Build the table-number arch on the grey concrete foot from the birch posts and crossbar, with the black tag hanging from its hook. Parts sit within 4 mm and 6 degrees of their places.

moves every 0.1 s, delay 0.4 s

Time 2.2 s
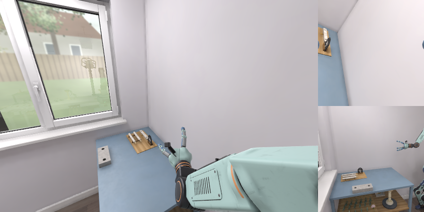C519 R520590372497506600599485504142t500418647i571541647m429541647e543519258 E476519

hold
E508504
E528515
E558531
E590548
E618563
E639573
E652580
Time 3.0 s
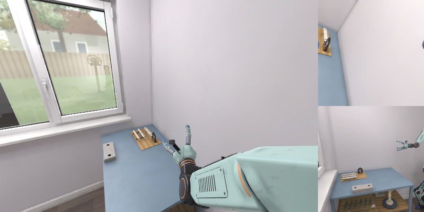C522 R535588369508506600599485493142t500418647i571541647m429541647e546518254 E482522

E653581
E643576
E625566
E599553
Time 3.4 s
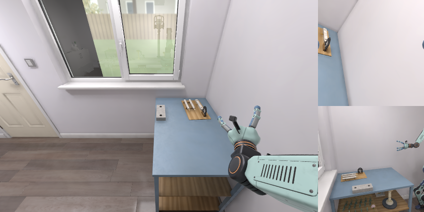C542 R615581320567506574574485434142t500418647i571541647m429541647e553510222 E519542

E566535
hold
hold
hold
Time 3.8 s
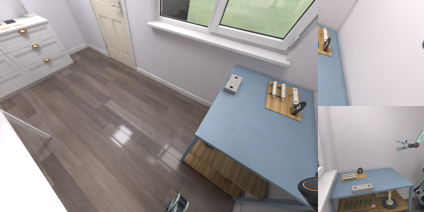C558 R645575253595506530530485406142t500418647i571541647m429541647e542505200 E549558

hold
hold
hold
hold
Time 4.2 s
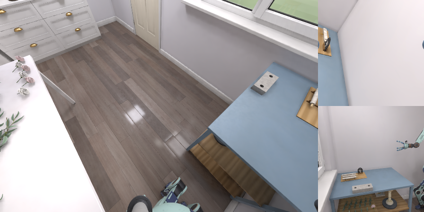C560 R646574242597506522523485404142t500418647i571541647m429541647e539504197 E554560

hold
B500502498
B500505497
B500507495
B501509493
B501511492
B501514491
B501516489
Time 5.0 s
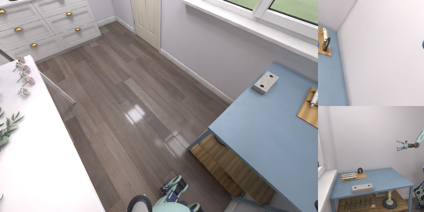C560 R646574242597506522523485404142t500418647i571541647m429541647e538504198 E554560

B501518487
B501520485
B502522484
B502524483
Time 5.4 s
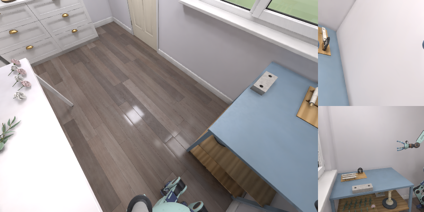C560 R646574242597506522523485404142t500418647i571541647m429541647e538504198 E554560

B502526481
B502527480
B502529479
B502531478
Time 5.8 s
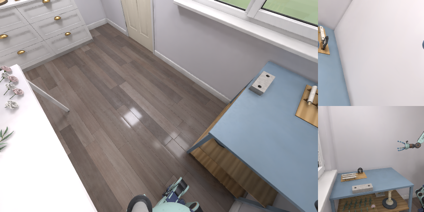C560 R646574242597506522523486404142t500418647i571541647m429541647e538504198 E554560

B502533477
B503533476
B503534475
B503536474
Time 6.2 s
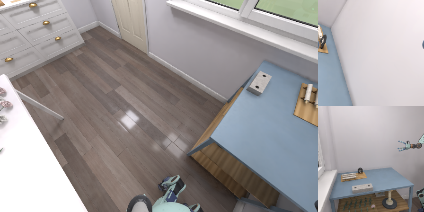C560 R646575242597506522523486404142t500418647i571541647m429541647e538504199 E554560

B503537474
B503538473
B503538472
B503539472
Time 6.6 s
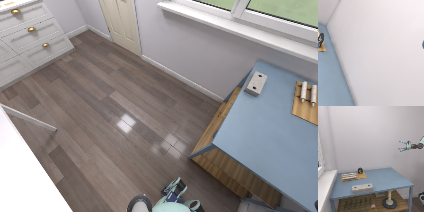C560 R646575242597506522523485404142t500418647i571541647m429541647e538504199 E554560

B503539472
B503539471
B503539471
B503540471
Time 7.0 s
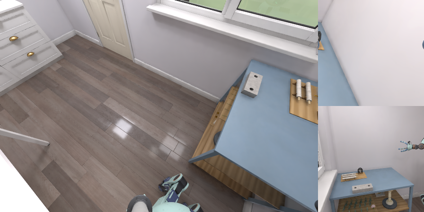C560 R646574242597506522523485404142t500418647i571541647m429541647e539504197 E554560

B503540472
B503540472
B503539471
B503539471
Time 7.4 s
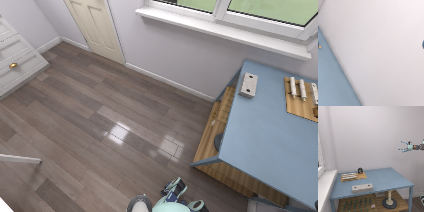C560 R646574242597506522523485404142t500418647i571541647m429541647e539504197 E554560

B503538473
B503537474
B503535474
B503535474
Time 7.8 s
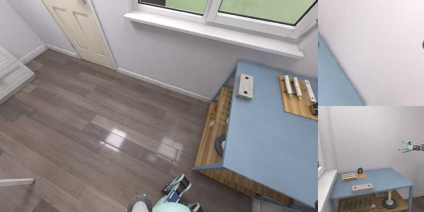C560 R646574242597506522523485404142t500418647i571541647m429541647e538504199 E554560

B503534476
B503534476
B502532477
B502529479
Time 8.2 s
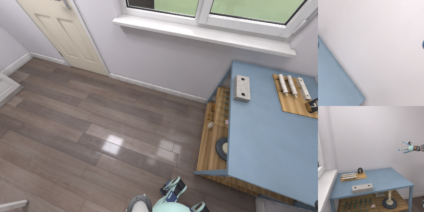C560 R646574242597506522523485404142t500418647i571541647m429541647e538504199 E554560

B502528480
B502526481
B502524482
B501522484
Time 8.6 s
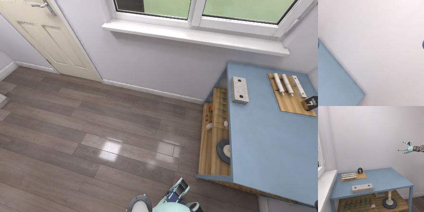C560 R646574242597506522523485404142t500418647i571541647m429541647e538504198 E554560

B501521485
B501519487
B501517488
B501515489
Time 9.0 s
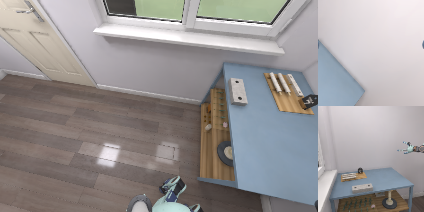C560 R646574242597506522523485404142t500418647i571541647m429541647e538504198 E554560

B501512491
B501510493
B500507495
B500505496
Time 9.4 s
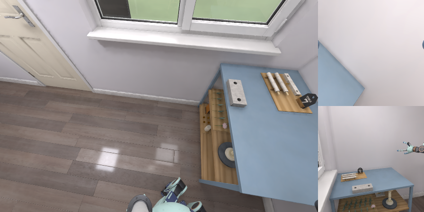C560 R646574242597506522523485404142t500418647i571541647m429541647e539504197 E554560

hold
B500501499
B501502499
B502505497
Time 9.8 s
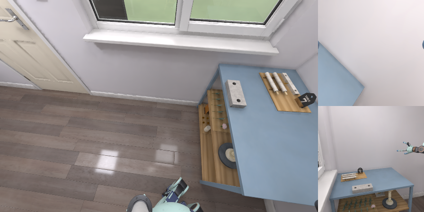C560 R646574242597506522523485404142t500418647i571541647m429541647e539504197 E554560

B502507495
B503509492
B504512491
B505514489
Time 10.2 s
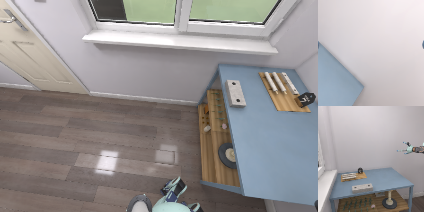C560 R646574242597506522523486404142t500418647i571541647m429541647e539504198 E554560

B505516487
B506518486
B507521484
B508523482
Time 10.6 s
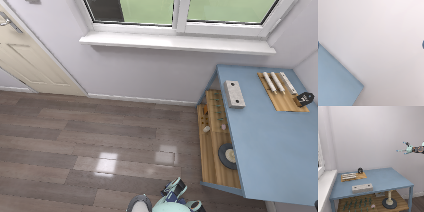C560 R646574242597506522523486404142t500418647i571541647m429541647e538504198 E554560

B508525481
B509526480
B510528478
B510530477
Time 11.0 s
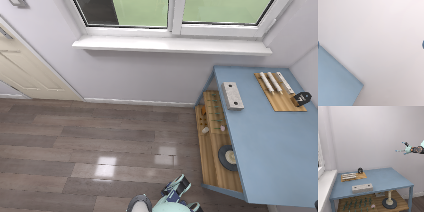C560 R646574242597506522523486404142t500418647i571541647m429541647e538504199 E554560

B511532475
B512533474
B512534473
B512535472
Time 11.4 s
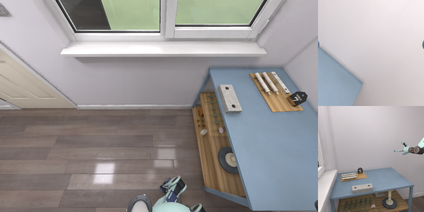C560 R646574242597506522523486404142t500418647i571541647m429541647e538504199 E554560

B513536471
B513537471
B513538470
B513538470
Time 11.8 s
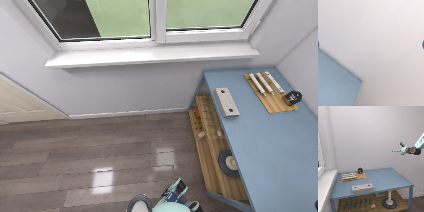C560 R646574242597506522523485404142t500418647i571541647m429541647e538504199 E554560

B514539470
B514539470
B514539470
B514539470
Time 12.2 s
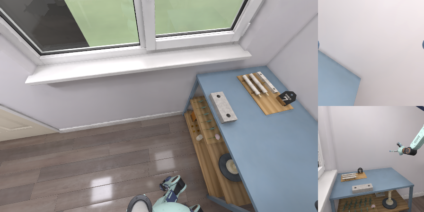C560 R646574242597506522523485404142t500418647i571541647m429541647e538504199 E554560

B514539469
B513538469
B513539469
B513537471
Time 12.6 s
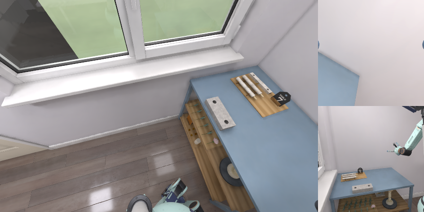C560 R646574242597506522523485404142t500418647i571541647m429541647e539504197 E554560

B513536472
B513536472
B513536472
B512534473
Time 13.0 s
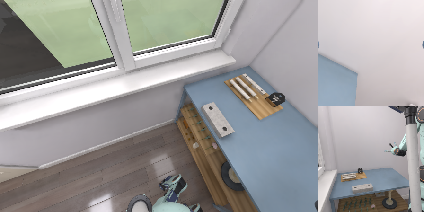C560 R646574242597506522523485404142t500418647i571541647m429541647e538504199 E554560

B511533475
B511531476
B510529477
B509527478
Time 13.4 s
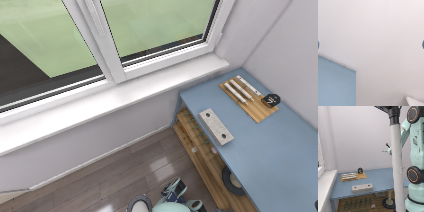C560 R646574242597506522523485404142t500418647i571541647m429541647e538504199 E554560

B509526480
B508524481
B508523482
B507521484
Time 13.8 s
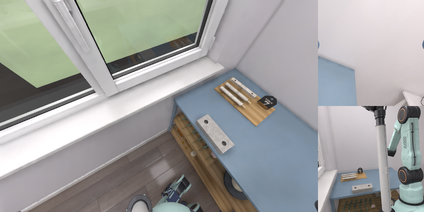C560 R646574242597506522523485404142t500418647i571541647m429541647e538504198 E554560

B506518486
B505515488
B505514490
B504511491
